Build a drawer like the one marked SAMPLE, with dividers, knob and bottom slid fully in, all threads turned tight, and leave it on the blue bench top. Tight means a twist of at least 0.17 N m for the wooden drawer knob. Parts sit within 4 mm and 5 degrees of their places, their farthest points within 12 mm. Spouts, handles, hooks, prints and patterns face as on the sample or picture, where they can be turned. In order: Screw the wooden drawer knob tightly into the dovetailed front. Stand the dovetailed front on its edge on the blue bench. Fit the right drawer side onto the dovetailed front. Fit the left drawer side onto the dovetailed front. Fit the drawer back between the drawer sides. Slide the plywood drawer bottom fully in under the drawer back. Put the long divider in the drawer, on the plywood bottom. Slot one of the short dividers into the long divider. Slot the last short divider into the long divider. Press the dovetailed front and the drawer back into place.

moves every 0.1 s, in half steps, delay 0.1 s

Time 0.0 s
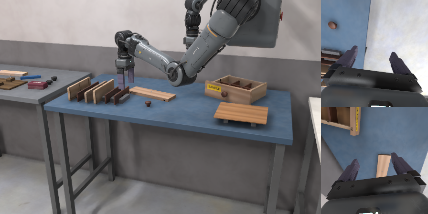C522 R544611694500600500466500406094e598491708 L460621616500600500466500406094e519588552

hold
B500500498
B500502493
B500504485
B500505478
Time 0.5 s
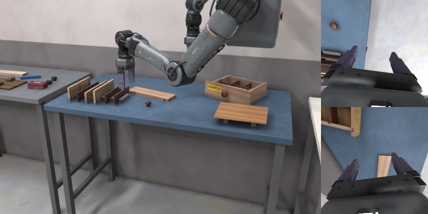C522 R546611694500600500464500407094e601491707 L461621618500600500464500407094e519588553

B500506471
B501508464
B501510457
B501512451
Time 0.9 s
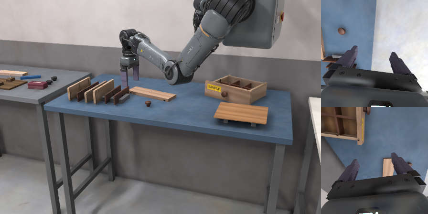C522 R559611695500600500454500411094e614491702 L466621629500600500454500411094e516588557

B501513446
B501514441
B501514436
B501515431
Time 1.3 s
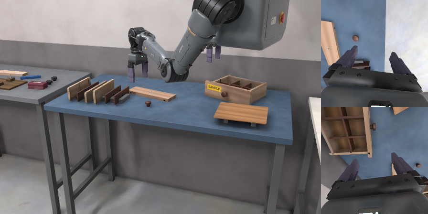C522 R580611692500600500438500421094e636491689 L476621645500600500438500421094e513588565

B501517428
B502518425
B502518422
B502518420
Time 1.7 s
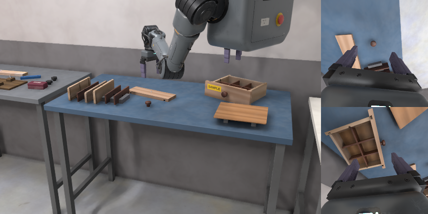C522 R605611684500600500422500438094e659491668 L493621662500600500422500438094e510588576

B502518419
B502519419
B502519420
B502518420
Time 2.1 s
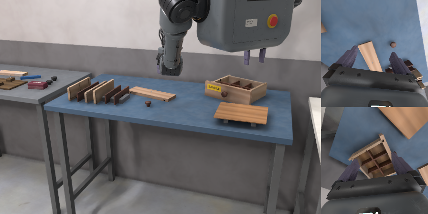C522 R630611669500600500409500459094e678491640 L516621676500600500409500459094e511588588

B502518421
B501518423
B501517426
B502516430
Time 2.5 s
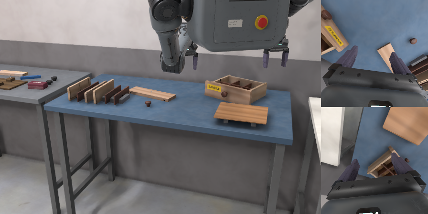C522 R649611649500600500402500482094e689491610 L541621683500600500402500482094e514588599

B502515434
B501514438
B501513443
B501512448
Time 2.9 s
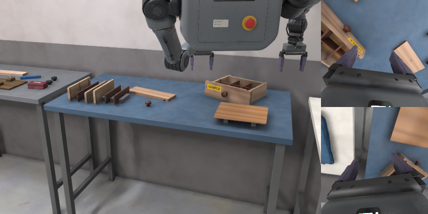C522 R661611630500600500400500502094e692491584 L561621684500600500400500502094e519588608

B501510455
B500509461
B500508467
B500506474
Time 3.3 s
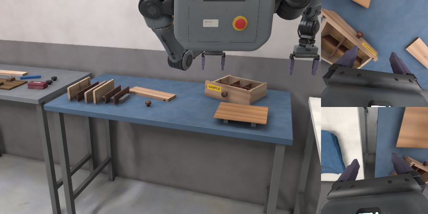C522 R667611616500600500401500515094e692491567 L574621683500600500401500515094e523588612

B500504482
B500502489
hold
hold
